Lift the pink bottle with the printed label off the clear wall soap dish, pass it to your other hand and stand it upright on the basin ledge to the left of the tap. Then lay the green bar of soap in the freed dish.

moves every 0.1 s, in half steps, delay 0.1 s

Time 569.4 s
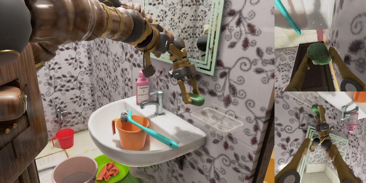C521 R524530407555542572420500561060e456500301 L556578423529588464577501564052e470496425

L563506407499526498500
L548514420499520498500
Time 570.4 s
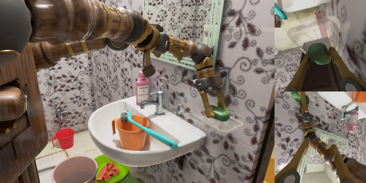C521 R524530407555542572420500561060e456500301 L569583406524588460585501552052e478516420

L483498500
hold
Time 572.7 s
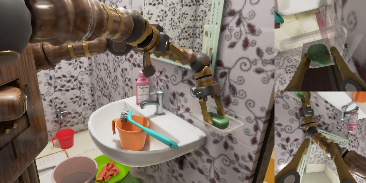C521 R524530407555542572420500561060e456500301 L569591407524588459585501553060e479520422

hold
L482492499
L482484499
L482470499
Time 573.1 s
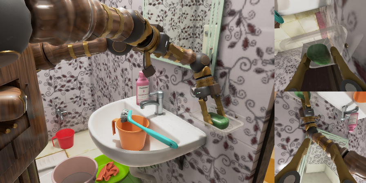C521 R524530407555542572420500561060e456500301 L569591407524588459585501553060e479520422

L480454497
L472444496502500499500
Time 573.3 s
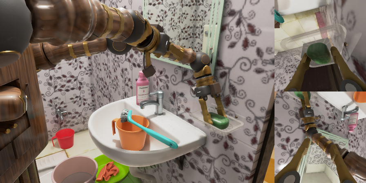C521 R524530407555542572420500561060e456500301 L569589407525588459585501553062e479519422

L464432492
L451424487
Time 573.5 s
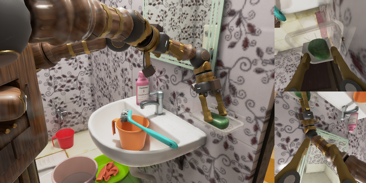C521 R524530407555542572420500561060e456500301 L569585406525588460585501553062e478516421

L438418483
L434424481
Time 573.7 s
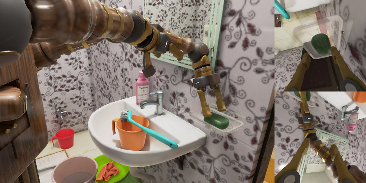C521 R524530407555542572420500561060e456500301 L565578405525588460585500553062e474503420

L435430483
L448446486500500500500
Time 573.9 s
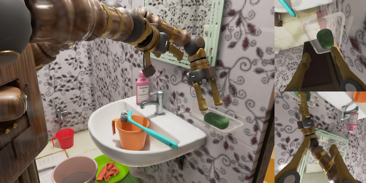C521 R524530407555542572420500561060e456500301 L560572404525588460585500553062e470494419

L461462491
L476478495
